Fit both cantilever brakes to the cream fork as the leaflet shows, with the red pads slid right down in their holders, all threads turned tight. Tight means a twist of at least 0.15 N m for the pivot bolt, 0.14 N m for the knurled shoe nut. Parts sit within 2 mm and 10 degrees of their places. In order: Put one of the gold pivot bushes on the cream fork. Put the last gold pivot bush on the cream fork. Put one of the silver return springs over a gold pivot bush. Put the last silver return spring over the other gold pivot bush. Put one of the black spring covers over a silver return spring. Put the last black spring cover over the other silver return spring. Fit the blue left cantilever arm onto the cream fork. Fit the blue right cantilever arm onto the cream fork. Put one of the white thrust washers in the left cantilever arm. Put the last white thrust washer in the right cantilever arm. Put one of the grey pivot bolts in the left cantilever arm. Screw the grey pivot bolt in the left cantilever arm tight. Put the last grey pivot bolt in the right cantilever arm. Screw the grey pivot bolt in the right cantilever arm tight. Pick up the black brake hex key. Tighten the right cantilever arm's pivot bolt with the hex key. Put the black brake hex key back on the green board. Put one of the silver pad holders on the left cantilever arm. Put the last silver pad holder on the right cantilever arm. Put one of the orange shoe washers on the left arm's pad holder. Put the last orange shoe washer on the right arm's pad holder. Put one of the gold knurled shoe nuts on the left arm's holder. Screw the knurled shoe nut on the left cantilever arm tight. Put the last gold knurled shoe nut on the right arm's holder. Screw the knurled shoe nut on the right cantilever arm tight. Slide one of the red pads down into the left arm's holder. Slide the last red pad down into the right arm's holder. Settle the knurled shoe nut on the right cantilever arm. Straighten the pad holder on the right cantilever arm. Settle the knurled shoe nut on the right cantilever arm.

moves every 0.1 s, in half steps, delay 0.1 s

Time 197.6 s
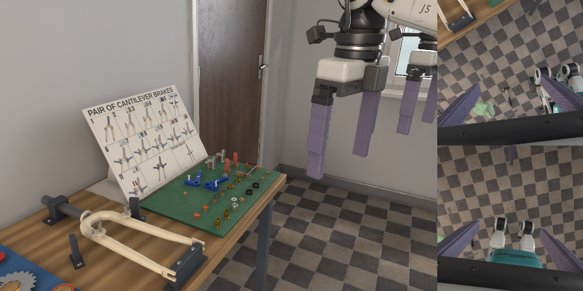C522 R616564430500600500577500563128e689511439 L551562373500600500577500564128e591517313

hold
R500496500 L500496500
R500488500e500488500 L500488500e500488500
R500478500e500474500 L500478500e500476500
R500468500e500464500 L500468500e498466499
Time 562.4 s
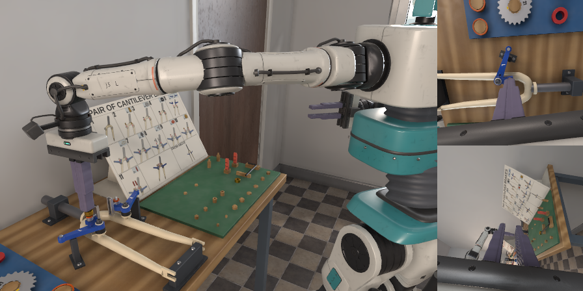C522 R582582527403500477500600500022e719578521 L427605405501600496402502522000e500526395

L500500500499386504500
L500502500499392504500
L500506500499434502500
L500510500500486500500
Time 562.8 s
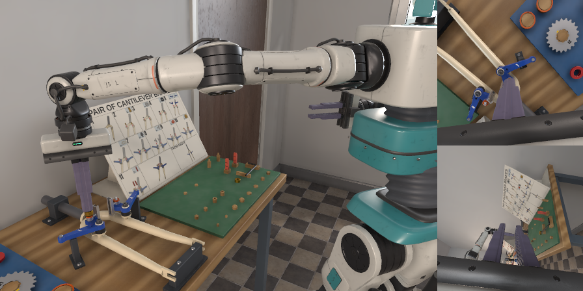C522 R582582527403500477500600500022e719578521 L427605405501600497414499450000e500526395

L500508500501546498500
L501504498502592497500
L501506498501612496500
L501506498500616497500e502508494
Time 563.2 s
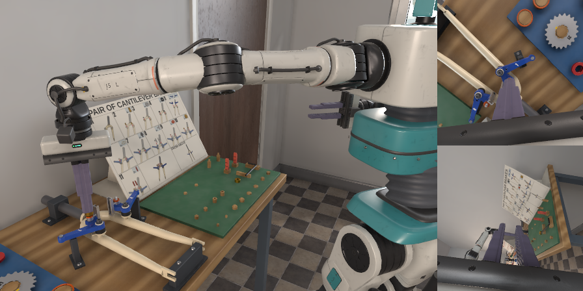C522 R582582527403500477500600500022e719578521 L427606405501600498401501484000e500526396

L501504498500616497500
L501504496501616496500
L501506496501618496500
L501506496501616496500
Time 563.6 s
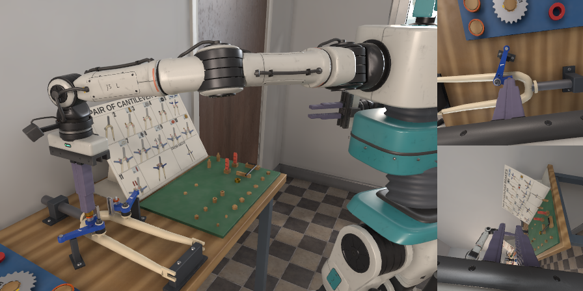C522 R582582527403500477500600500022e719578521 L428606405501600498424502565000e500527395

L499504494500616497500
L499506494500616497500
L498506496500616497500
L498506496500616497500
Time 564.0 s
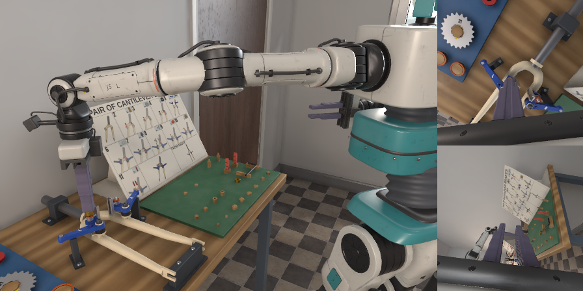C522 R582582527403500477500600500022e719578521 L428606405501600498491502600000e500527395

L498504496500616497500
L498504496500618497500
L496504495501618498500
L496504495501616498500
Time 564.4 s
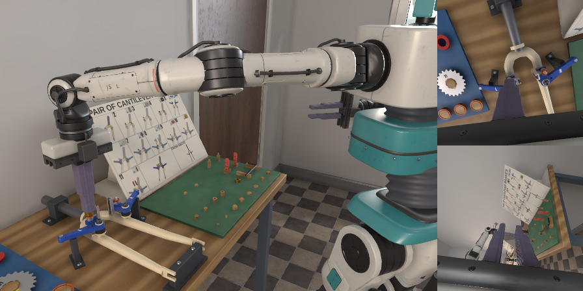C522 R582582527403500477500600500022e719578521 L428606405502600497571501570000e500527395

L497506498500616497500
L497506498500616497500
L497504498501616498500
L497504498502616497500e500508497
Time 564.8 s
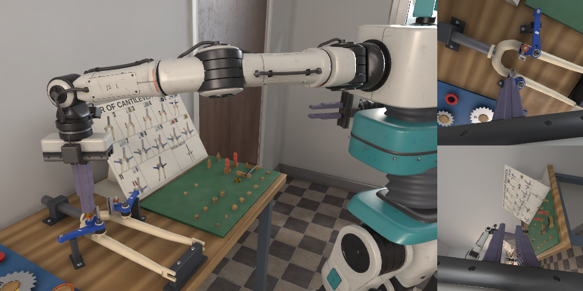C522 R582582527403500477500600500022e719578521 L428606405502600497600498491000e500527395

L498504499502616497500
L498506499501608498500
L498504499500568500500
L498504499500526500500
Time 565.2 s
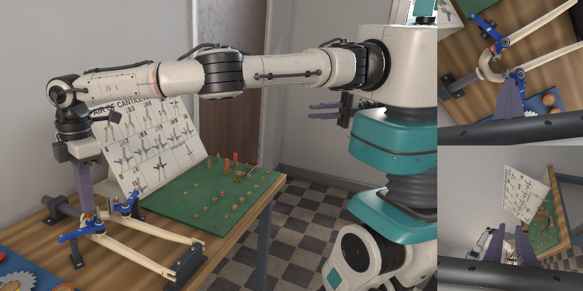C522 R582582527403500477500600500022e719578521 L428606405502600497559497419000e500528395

hold
hold
L498498499
L498494499500492500500
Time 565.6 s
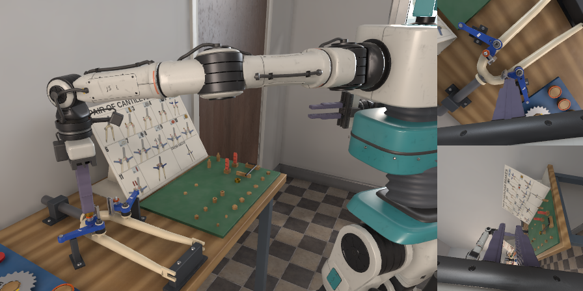C522 R582582527403500477500600500022e719578521 L428606405501600497550497413000e500528395

L500494500499452502500
L500496500498410503500
L500498500498390503500
L500500500498386503500
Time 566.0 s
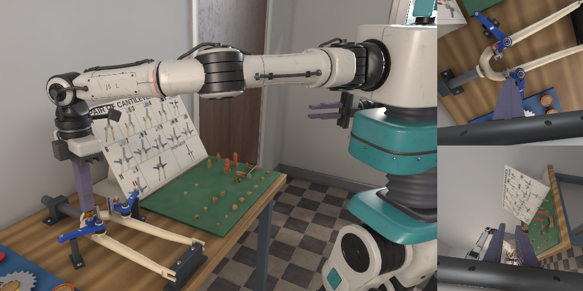C522 R582582527403500477500600500022e719578521 L428605405501600497577497436000e500528395

L499502502499386504500
L499500502499386504500
L500500500499386502500
L500500500499386502500e499506502
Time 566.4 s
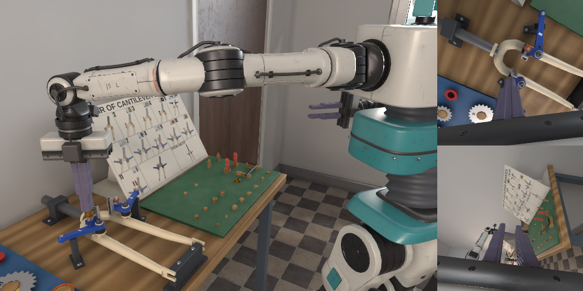C522 R582582527403500477500600500022e719578521 L427605405501600497598500518000e500527395

L500500500498386503500
L500500500498386503500
L501500498498386503500
L500500500499386504500
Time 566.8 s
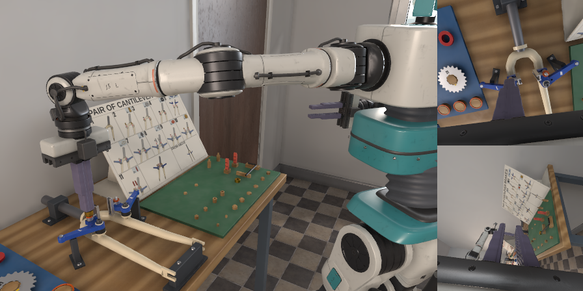C522 R582582527403500477500600500022e719578521 L427605405501600497549502587000e500527395

L500500500499386504500
L500500500499386504500
L500500500500386503500
L500500500499386502500
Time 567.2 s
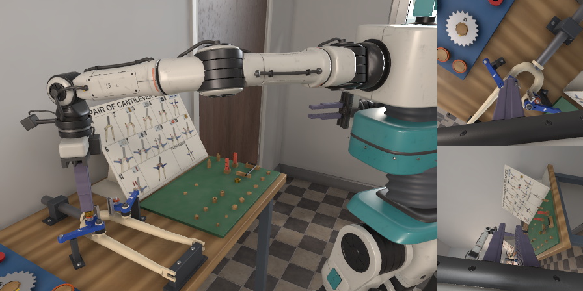C522 R582582527403500477500600500022e719578521 L427605405501600497454503589000e500527395

L500500500498388503500
L502500501498388503500
L500500500499386504500
L500500500499386504500e500502497
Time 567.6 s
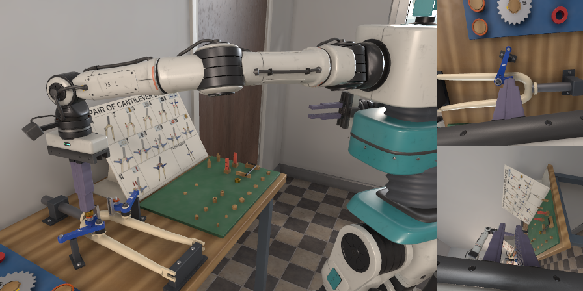C522 R582582527403500477500600500022e719578521 L428605405502600497403502523000e500526395

L500500500498386503500
L500500500498394503500
L500506500500434503500
L500512500502486501500
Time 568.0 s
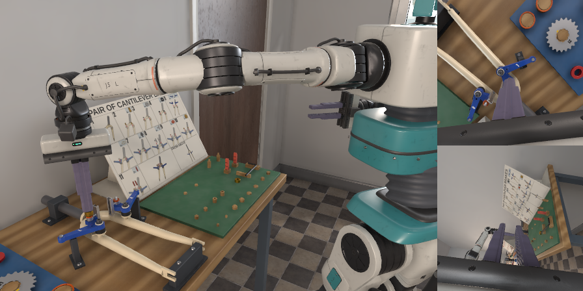C522 R582582527403500477500600500022e719578521 L428606405502600496413500451000e500526396

L500508500501546498500
L501504498500592497500
L501506498501612496500
L501504498501616496500
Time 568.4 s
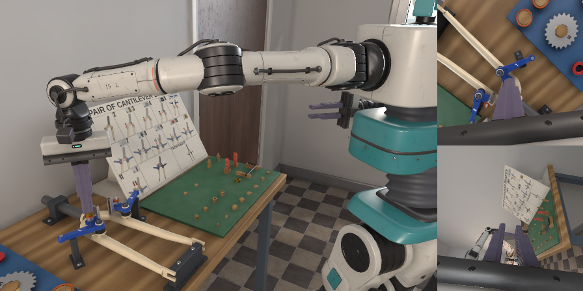C522 R582582527403500477500600500022e719578521 L427607405501600497401501485000e500526396

L501504498501616496500
L501506498501616496500
L501506496501618496500e502508497
L501504496500618497500
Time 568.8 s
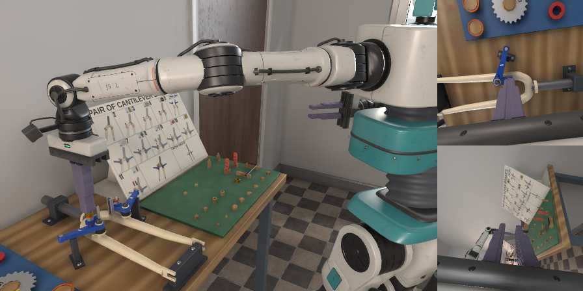C522 R582582527403500477500600500022e719578521 L427607405501600497418503557000e500526396

L501504496500616497500
L501504496501616496500
L499506494501616496500
L499506494500616497500
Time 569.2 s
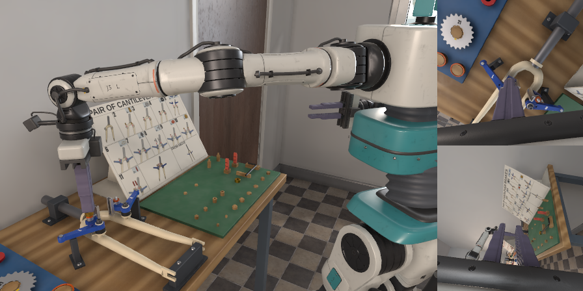C522 R582582527403500477500600500022e719578521 L428607405501600498492502600000e500527395

L499506494500616497500
L498506496500616497500
L496504495500616497500
L496504495501616498500
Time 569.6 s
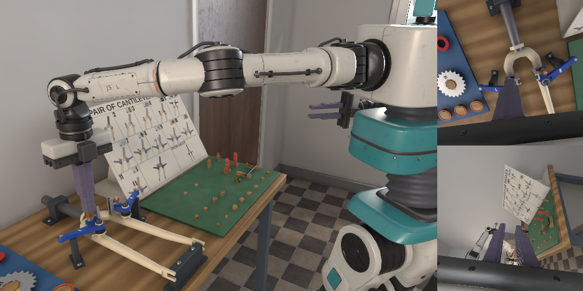C522 R582582527403500477500600500022e719578521 L428607405502600497579500562000e500527395

L498506496501616498500
L498504496500618497500
L498504496500618497500
L498506496501616498500e501506496
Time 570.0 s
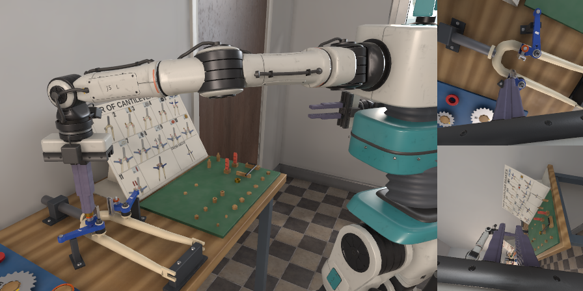C522 R582582527403500477500600500022e719578521 L428607405502600497599498489000e500527395

L498504496501616498500
L498504496500608497500
L498504496500568497500
hold
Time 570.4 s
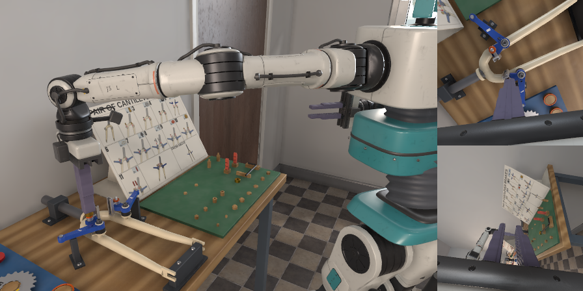C522 R582582527403500477500600500022e719578521 L428607405502600497553497415000e500528395

hold
L498504496499502502500
hold
hold
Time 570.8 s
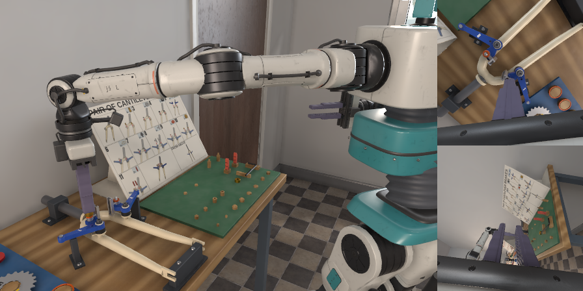C522 R582582527403500477500600500022e719578521 L428607405502600497549497413000e500528395

L497498498
L497494498500492500500
L500494500499452502500
L502496501498410503500
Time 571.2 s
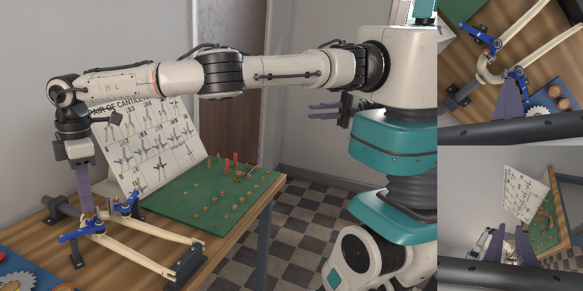C522 R582582527403500477500600500022e719578521 L427606405502600497551497414000e500528395

L500498500498390503500
L498500499499386504500
L500502500499386504500
L501500498499386502500
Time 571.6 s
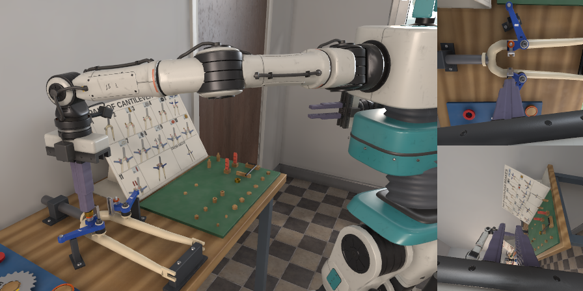C522 R582582527403500477500600500022e719578521 L427606405501600497597498474000e500527395

L500500500499386502500e500504500
L500500503498386503500
L500500500498386503500
L501500498498386503500
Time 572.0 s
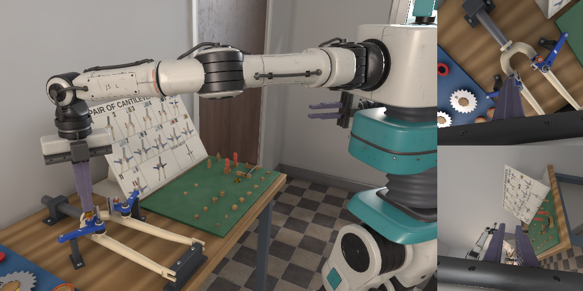C522 R582582527403500477500600500022e719578521 L427606405501600497582501558000e500528395

L500500500499386504500
L500500500499386504500
L500500500499386502500
L499500502499386502500
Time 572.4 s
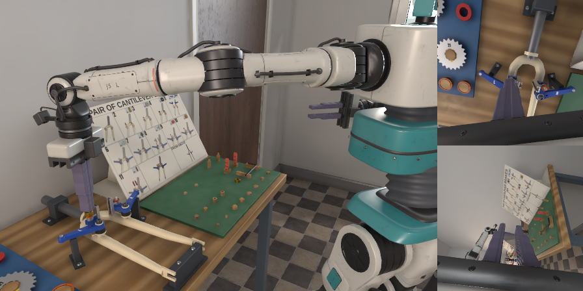C522 R582582527403500477500600500022e719578521 L428606405501600497508503600000e500527395

L500500500498386503500
L500500500499386504500e502504494
L500500500499386504500
L500500500498386503500
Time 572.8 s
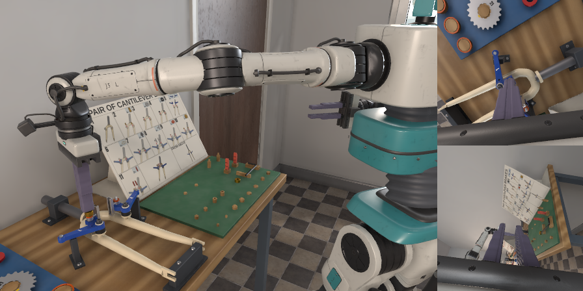C522 R582582527403500477500600500022e719578521 L427606405501600497429503570000e500527395

L500500500498386503500
L500500500499386504500
L501500498499386504500
L500502500498394503500
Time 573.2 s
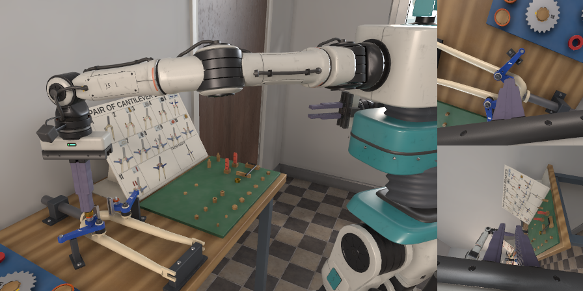C522 R582582527403500477500600500022e719578521 L428606405501600497402501479000e500526395

L500506500499434502500
L500510500500486500500
L500508500501546498500
L500504500501592498500
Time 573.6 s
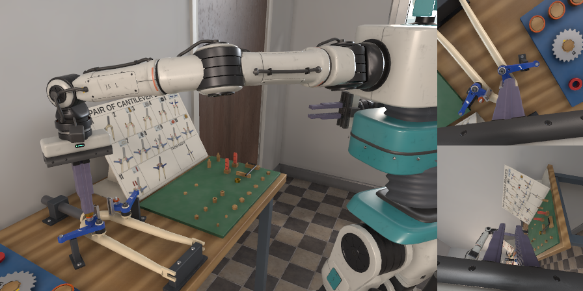C522 R582582527403500477500600500022e719578521 L427607405502600497417500445000e500526396

L501504498502612497500
L501506498501616496500
L501506498501616496500
L501506498501616496500
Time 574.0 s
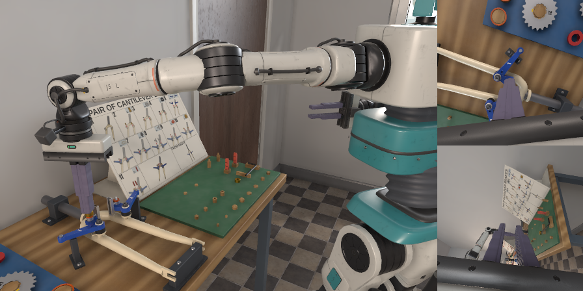C522 R582582527403500477500600500022e719578521 L427607405501600497402501518000e500526395

L500506497501616496500e501508498
L501506496500618497500
L501506496500618497500
L501504496500616497500
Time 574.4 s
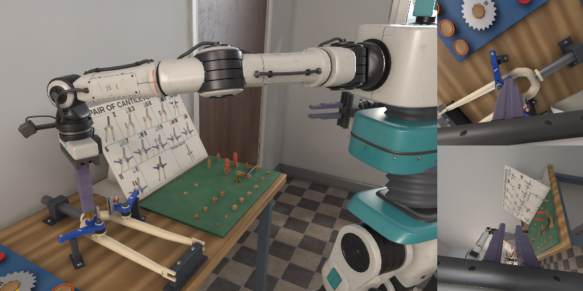C522 R582582527403500477500600500022e719578520 L428607405501600498461503592000e500527395

L499506494501616496500
L499506494501616496500
L498506496500616497500
L498506496500616497500
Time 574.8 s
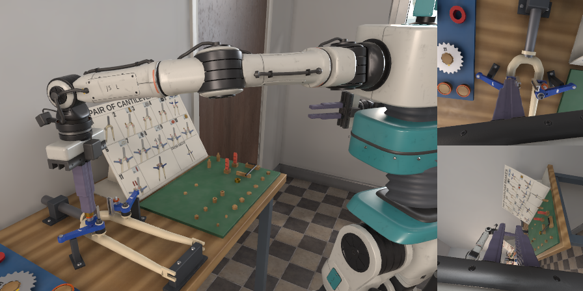C522 R582582527403500477500600500022e719578520 L428607405502600498535501594000e500528395

L498506496501616498500
L498504496501616498500
L498504496501618498500
L497506498500618497500
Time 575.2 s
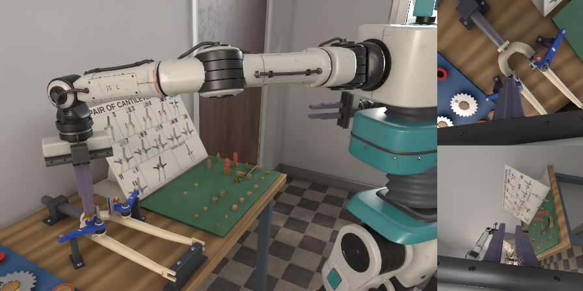C522 R582582527403500477500600500022e719578521 L428607405502600498594499533000e500527395

L497506498501616498500e498506499
L497506498501616498500
L497504498501616498500
L497504498501608498500
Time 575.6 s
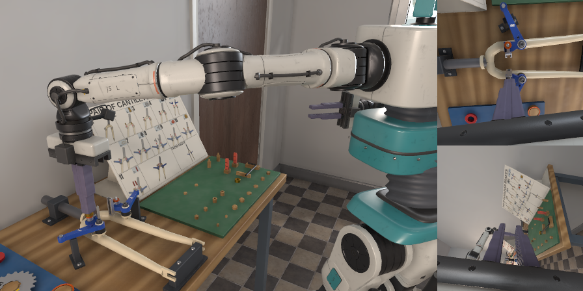C522 R582582527403500477500600500022e719578521 L428607405502600497579497439000e500528395

L497504498501568498500
L498504499500526500500
hold
hold
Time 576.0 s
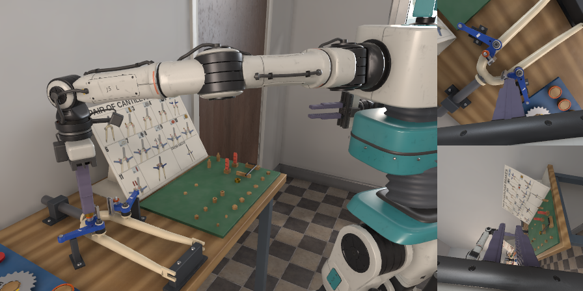C522 R582582527403500477500600500022e719578521 L428607405502600497549497413000e500528395

L497498500
L497494500500492500500
L498494499499452502500
L500496500498410503500
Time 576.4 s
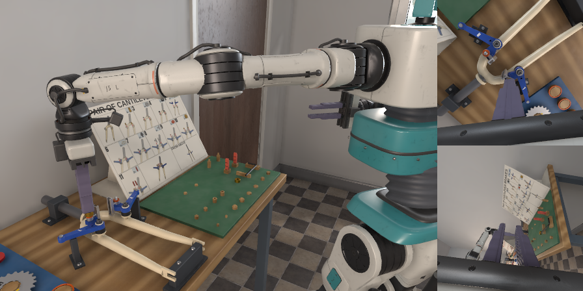C522 R582582527403500477500600500022e719578521 L427606405502600497551497414000e500528395

L500498500498390503500
L500500500499386504500e501504496
L500502500499386504500
L500500500499386502500
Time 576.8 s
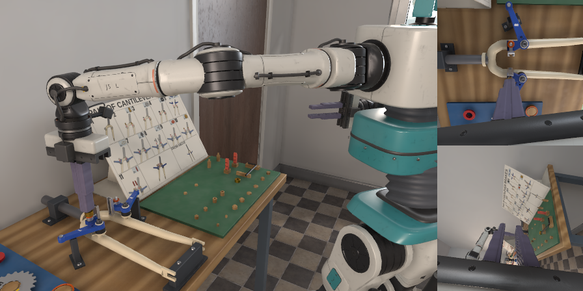C522 R582582527403500477500600500022e719578521 L427606405501600497596498474000e500528395

L500500500499386502500
L500500500498386503500
L500500500498386503500
L502500501499386504500
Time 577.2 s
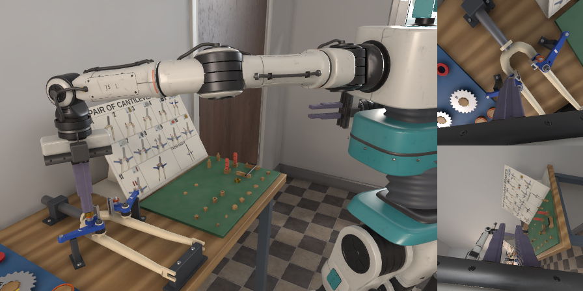C522 R582582527403500477500600500022e719578521 L427606405501600497575501566000e500528395

L500500500499386504500
L500500497498386503500
L500500500498386503500
L500500503499386504500
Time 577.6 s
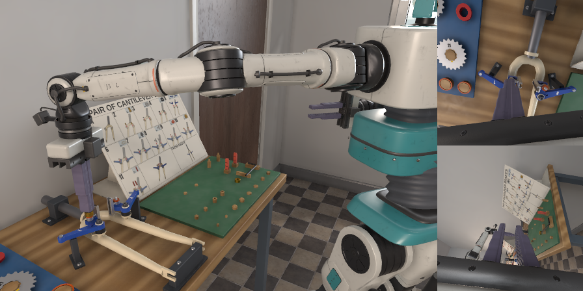C522 R582582527403500477500600500022e719578521 L427606404501600497509503600000e500527395

L500500500499386504500e500504497
L500500500500386503500
L499500502500386503500
L500500500498384503500
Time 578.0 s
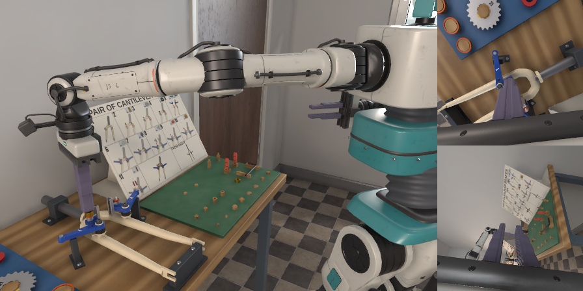C522 R582582527403500477500600500022e719578521 L427606405501600497429503570000e500527395

L500500500498386503500
L500500500499386504500
L500500500499386504500
L500500500499394502500
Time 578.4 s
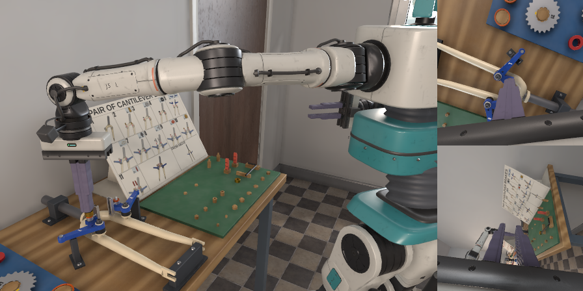C522 R582582527403500477500600500022e719578521 L427606405501600497402501479000e500526395

L500506500499434502500
L500512500499486502500
L501508498501546498500
L501504498502592497500
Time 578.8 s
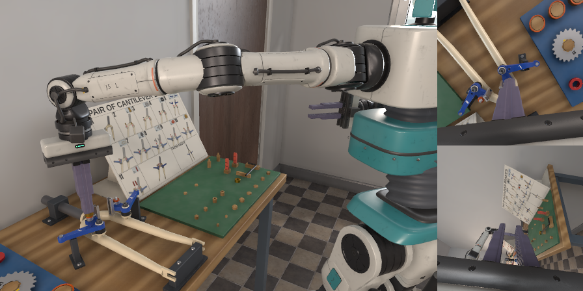C522 R582582527403500477500600500022e719578521 L427607405501600497414499449000e500526396

L501506498501612496500
L501504498500616497500e502508494
L501504496500616497500
L501504496501618496500
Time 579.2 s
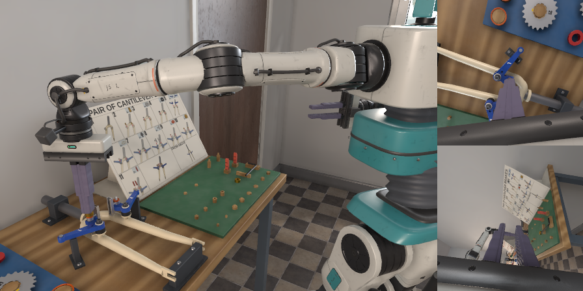C522 R582582527403500477500600500022e719578521 L427607405501600497402502518000e500527395

L501506496501618496500
L499506494501616496500
L499504494500616497500
L498504496500616497500
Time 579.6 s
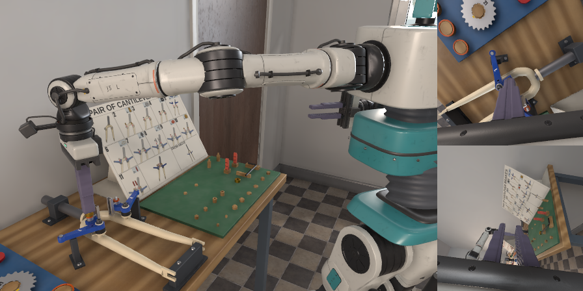C522 R582582527403500477500600500022e719578521 L428607405501600498451503587000e500528395

L498504496500616497500
L498506496500616497500
L498504496501616498500
L498504496501616498500
